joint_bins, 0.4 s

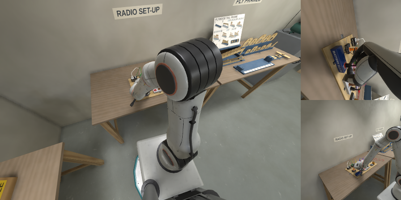R joints -18 10 137 74 -35 -82, 585 30 57, 26 -58 -77, 93 38 3, 13, tips 24 42 155, 24 91 157, 10 62 105, -14 57 94, -30 55 85. Torso joints 508. Base. Camera 12 139 715, 57 -15 -81, -25 -97 0

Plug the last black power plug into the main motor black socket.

109 148 100 223 78 108 24 128 128 128 128 128 128 127 128 129 128 128 128 128 128 128 128 128 128 128
